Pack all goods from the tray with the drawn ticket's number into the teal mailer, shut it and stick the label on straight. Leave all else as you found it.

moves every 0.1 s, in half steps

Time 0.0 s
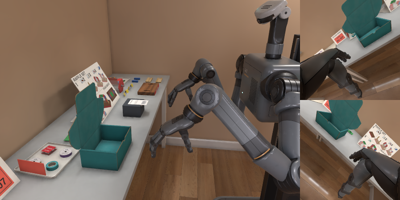C521 R536616544500600500400500506096t517487622i529606624m506607625r482607621e609641550 L511607423500600501600500495096t517513622i529394623m506393625r482393621e601617398

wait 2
Rr501490501
Rr504458495
Rr505437468
Rr504448448
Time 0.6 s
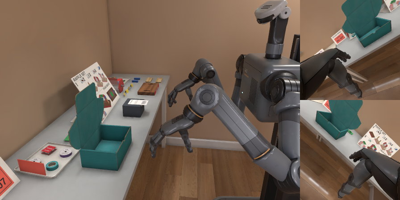C521 R536616544500600500400500506096t517487622i529606624m506607625r486564614e609641550 L511607423500600501600500495096t517513622i529394623m506393625r482393621e601617398

Rr501476454
hold
Rr500500492
hold
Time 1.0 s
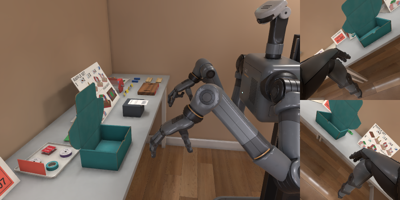C521 R536616544500600500400500506096t517487622i529606624m506607625r487540568e609641550 L511607423500600501600500495096t517513622i529394623m506393625r482393621e601617398

hold
Lr501511501
Lr504542495
Lr505563468
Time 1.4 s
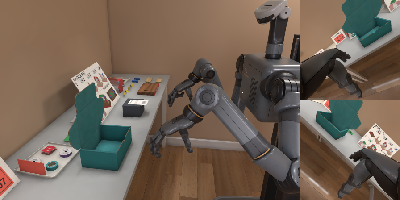C521 R536616544500600500400500506096t517487622i529606624m506607625r487540567e609641550 L511607423500600501600500495096t517513622i529394623m506393625r485422620e601617398

Lr504552450
Lr501524457
hold
Lr500501493
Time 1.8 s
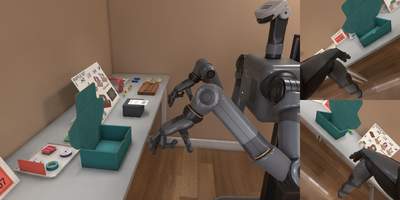C521 R536616544500600500400500506096t517487622i529606624m506607625r487540567e609641550 L511607423500600501600500495096t517513622i529394623m506393625r487460572e601617398

Rr500501500 Lm500501500r500499495
L495502505t500499500r500499496
L486504514t500491503i500504502m500505501r500500497
L471508530500502500500t500497501i500502501m500503500r500500499
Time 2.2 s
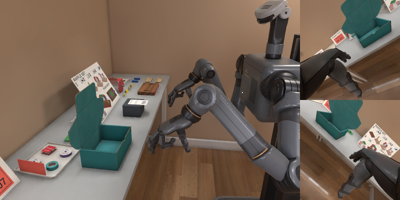C521 R536616544500600500400500506096t517487622i529606624m506607625r487541567e609641550 L509608425500600501600500494096t517509623i529396624m506396625r487460567e600617399

L459514544500504500500t500494501i500504501m500505500
L449516555500504500500t500497500i499506500m500509499
L444518560500504502500t500496500m500505500
L442518562500504502500t500495500i499509500m500505500
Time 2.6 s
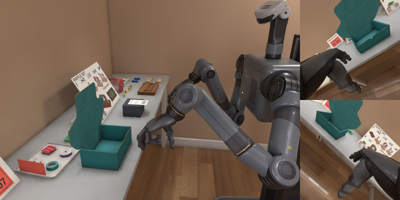C521 R536616544500600500400500506096t517487622i529606624m506607625r487541567e609641550 L498612437500600500600500491084t517504624i528403625m506403625r487460567e590616401

L442518562500504500500t500495500i500505500m500506500
L442518562502506500500t500490500i500505500m500511500
L442518560502506502500t500495500i500505500m500505500
L442518560500504502500t500492500i499510500m500505500
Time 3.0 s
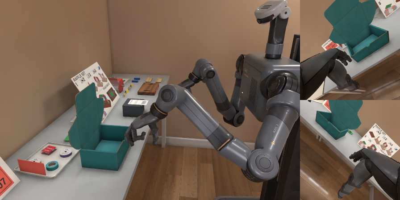C521 R536616544500600500400500506096t517487622i529606624m506607625r487541567e609641550 L485616450501600500599500487068t517496624i527411625m506412625r487460567e579614407

L442518562500504502500i499505500m500506500
L442520562502504502500t500490500i499508500m500511500
L442520562502504502500t500491500m500505500
L444518560500504500500t500491500m500505500
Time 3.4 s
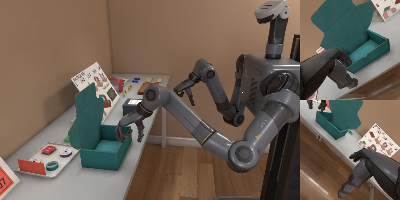C521 R536616544500600500400500506096t517487622i529606624m506607625r487541567e609641550 L472620464500600500599500484049t517486624i527420625m506420625r487460567e568612416

L446516558500504500500t500497500i500505500m500505500
L456514546500504502500t500497500i500505500
L468510533t500496499m500503499r500500499
L483506518t500486497i499507499m500506498r500500497
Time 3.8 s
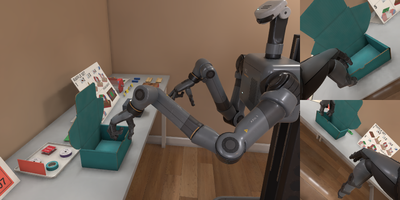C521 R536617544500600500400500506096t517487622i529606624m506607625r487541567e609641550 L464622473500600499598499482039t517480623i526425625m506425624r487460566e560609425

Lt500498500i500502500m500501500r500501500
L500500500t500503501i500499500m500499501r500500501
Lm500497501
L500500500t500502500i500501500m500500501
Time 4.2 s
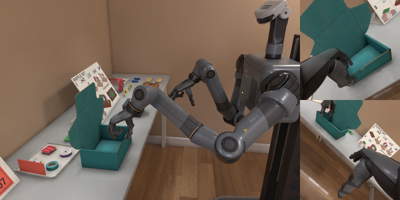C521 R536616544500600500400500506096t517487622i529606624m506607625r487541567e609641550 L463622473500600499598500482038t517480624i526425625m506425624r487460567e560609426

L500504500t500497500m500501500
L500512500t500492499i500504500m500504499r500500498
L500522500502502500500t500496500i500504500m500504500r500500501
L500532500t500496499m500503499r500500499
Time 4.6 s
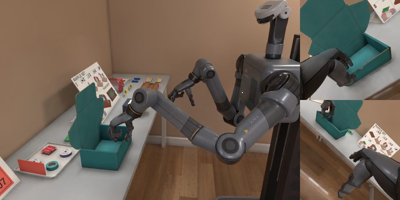C521 R536616544500600500400500506096t517487622i529606624m506607625r487541567e609641550 L463626473500600500598500482029t517475623i526430625m506429624r487460566e561610425

L500536500t500500501i500502500m500501500r500500501
L500538500500502500500t500502500
L500528500t500497500i500502500m500502500r500500499
L500518500t500498500i500503500m500502501r500500501
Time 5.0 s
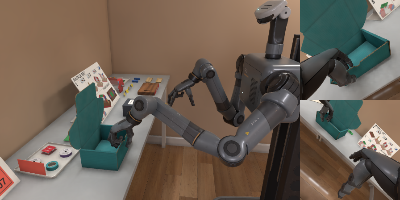C521 R536616544500600500400500506096t517487622i529606624m506607625r487541567e609641550 L463633473500600500598500481026t517474623i525432625m506431624r487460566e563613425

Lt500492500i499508500m500507500
Lt500491500i500505500m500511500r500500501
L500500500t500496500i500505500m500505500
Lt500497500i500505500m500505500
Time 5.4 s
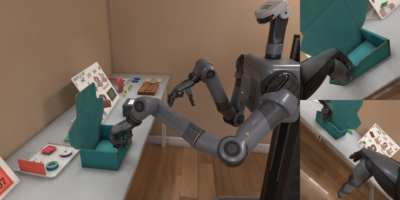C521 R536616544500600500400500506096t517487622i529606624m506607625r487541567e609641550 L463634473500600500598500481011t517467623i525438625m506439625r487460567e563613426

Li500502500m500501500
Lt500493498i500504499m500504499r500500498
Lt499500500i500501500m500501500r500500499
Lt500495498i500504499m500503499r500500499
Lt500501501i500501500m500502500r500500501
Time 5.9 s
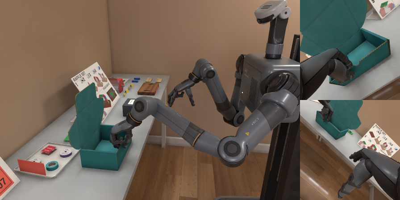C521 R536616544500600500400500506096t517487622i529606624m506607625r487541567e609641550 L463634473500600500598500481005t517464623i524442624m506442624r487460566e563613426

Lt500498501i500504500m500504500
hold
Lt500497500i500504500m500504500
Lt500498500i500501500m500501500
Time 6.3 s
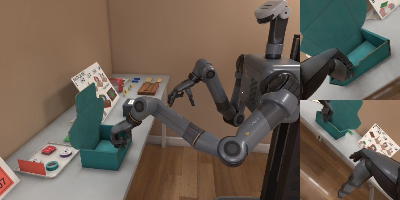C521 R536616544500600500400500506096t517487622i529606624m506607625r487541567e609641550 L463634473500600500598500481001t517463624i524445625m506446625r487460567e563613426

Lt501492497i500503498m500503498r500500499
Lt502485494i500506497m500506496r500500497
Lt502482493i499508497m500507496
L501500494r500500497
L500500486t502484494i499508497r500500497
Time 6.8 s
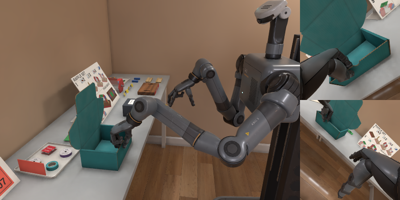C521 R536617544500600500400500506096t517487622i529606624m506607625r487541567e609641550 L463634473500600500598500481000t517460623i524446624m506446624r487460564e563613425

L497500469r500500497
L494500448r500500497
L493500432
L492500424m500508496r500499497
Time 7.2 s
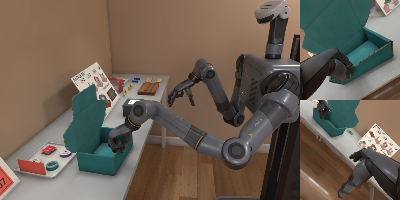C521 R536617544500600500400500506096t517487622i529606624m506607625r487541567e609641550 L462634463500600500598500481000t516460623i524446624m506445624r487460560e565613421

L492500422
L490500421
L490500421r500499498
L490500423
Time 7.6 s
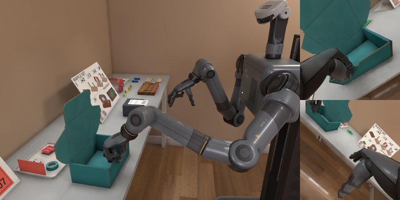C521 R536616544500600500400500506096t517487622i529606624m506607625r487541567e609641550 L460634446500600501598500481000t516460623i524446624m506446624r487459558e568610415

L488500423
L486500423
L484500424
L484500424t503485494r500499500
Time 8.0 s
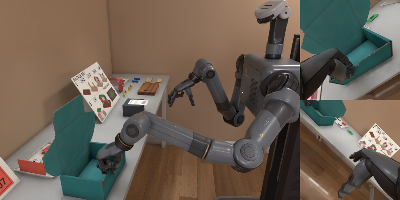C521 R536616544500600500400500506096t517487622i529606624m506607625r487541567e609641550 L457634429500600501598500481000t516460623i524446624m506446624r487458556e568607411

L485500429t501493498i500503499m500504499
L488500437498500500500t500501500i500499500m500499500r500501500
L491500454r500501500
L496502477t500499500m500501500
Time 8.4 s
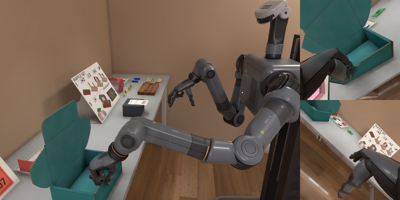C521 R536616544500600500400500506096t517487622i529606624m506607625r487541567e609641550 L455634416500600501598500480001t516462623i524445624m506444624r487458556e566603410

L499500492t500499500m500500499
L500500498t500501500i500498500m500499500
Lt500508499i501492500m500492499r500501503
Lt501515499i501486500m500485500r500501505
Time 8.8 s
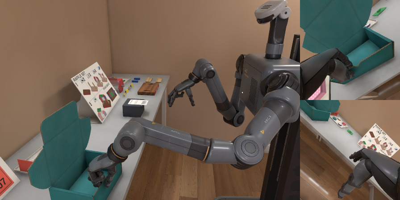C521 R536617544500600500400500506096t517487622i529606624m506607625r487541567e609641550 L454634415500600500598500480005t516464623i524443624m506442624r487458557e566603410

Lt500513500m500488501r500501507
Lt500507501r500501506
Lr500500505
Lt500499500m500501500r500500503
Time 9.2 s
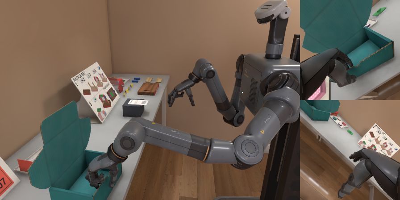C521 R536616544500600500400500506096t517487622i529606624m506607625r487541567e609641550 L454634415500600500598500481029t516476624i526431624m506430625r487460565e566603410

L500496500t500502500i500497501m500498500
L500492500
L500474500i500498500
L502452500
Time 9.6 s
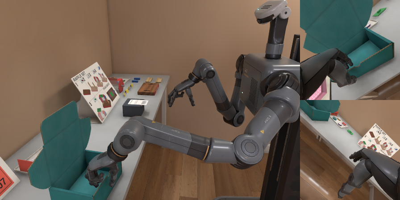C521 R536617544500600500400500506096t517487622i529606624m506607625r487541567e609641550 L454632415500600500598500481033t516478624i526428625m506428625r487460566e566602409

L519436497
L546434493502502500500
L577442488502504500500
L604452484502504498500
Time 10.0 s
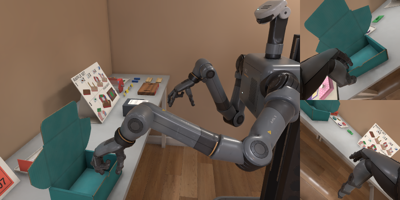C521 R536617544500600500400500506096t517487622i529606624m506607625r487541567e609641550 L463618413499600501598501479033t516478624i526428624m506428625r487460566e572601403

L620462485502504498500
L626466486502504498500
L626470488501504496500
L626472488501504496500
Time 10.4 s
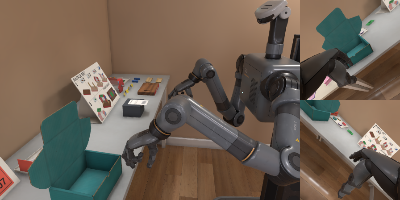C521 R536616544500600500400500506096t517487622i529606624m506607625r487541567e609641550 L489611410499600502597501477033t516478624i526428624m506428625r487460566e592605392

L627472488
L629474490
L627476492
L623476491498498498500
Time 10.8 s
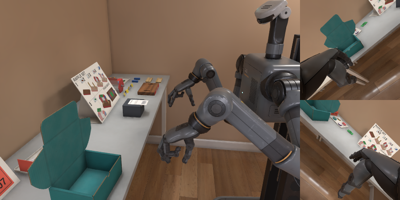C521 R536616544500600500400500506096t517487622i529606624m506607625r487541567e609641550 L517605407499600502597502476033t516478624i526428624m506428625r487460566e613610390

L605480492496498497500
L576486494
L543494497
hold
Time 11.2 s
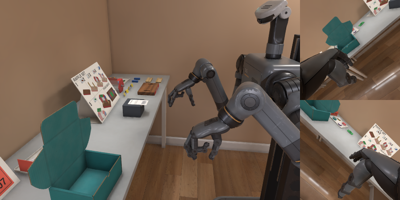C521 R536616544500600500400500506096t517487622i529606624m506607625r487541567e609641550 L534602406499600500597501477033t516478624i526428624m506428625r487460566e624613393

L502500500
hold
hold
R500496500 L500496500
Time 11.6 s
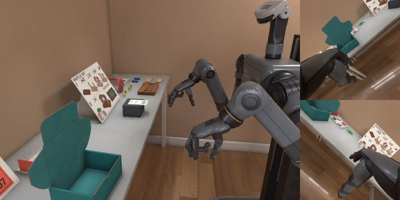C521 R536616544500600500400500506096t517487622i529606624m506607625r487541567e609641550 L534602406500600501597500477033t516478624i526428624m506428625r487460566e624613393

R500486500e500488500 L500488500e502484498
R500474500e502474500 L500474500e504472499
R502464500e502462500 L502462500e502462500
R502454500e496458499 L502454500e498458500
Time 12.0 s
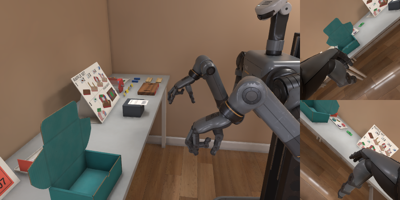C521 R536611544500600500400500506096t517487622i529606624m506607625r487541567e609636550 L534596406500600501597500477033t516478624i526428624m506428625r487460566e624608392

R500448500e490454496 L500448500e494454497
R498450502e492456497 L500450500e496454497
R500456502e498458500 L500456500e500456500
R500460500e500458502 L500460500e500458500
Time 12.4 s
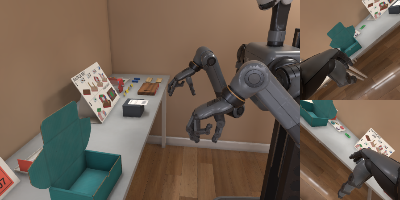C521 R536601544500600500400500506096t517487622i529606624m506607625r487541567e607626550 L534586406500600501597500477033t516478624i526428624m506428625r487460566e623598392

R500458500e500458498 L500458500e500458500
R500458500e500458498 L500458500e500458500
R500458500e502458500 L500458500e500458500
R500460500e504460503 L500460500e502460502
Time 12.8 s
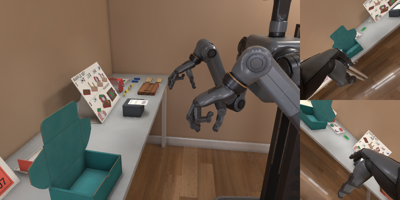C521 R536591544500600500400500506096t517487622i529606624m506607625r487541567e607617549 L534576406500600501597500477033t516478624i526428624m506428625r487460566e623589392

R502458500e502458502 L500458502e500458500
R502458500e500458502 L500458502e500458500
R500458500e500458500 L500458500e500458500
R500458500e500458500 L500458500e502460500
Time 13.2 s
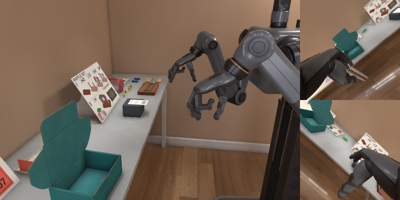C521 R536582544500600500400500506096t517487622i529606624m506607625r487541567e607607550 L534567406500600501597500477033t516478624i526428624m506428625r487460566e623580392

R500462500e504460501 L500462500e504460501
R500470500e512462504 L502470500e508464503
R500480502e514472504 L502480500e507474505
hold
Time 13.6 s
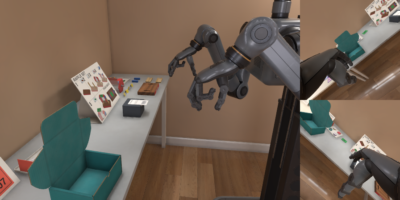C521 R536575544500600500400500506096t517487622i529606623m506607625r487541567e609600550 L534561406500600501597500477033t516478624i526428624m506428625r487460566e624572393

R500500500
hold
hold
hold
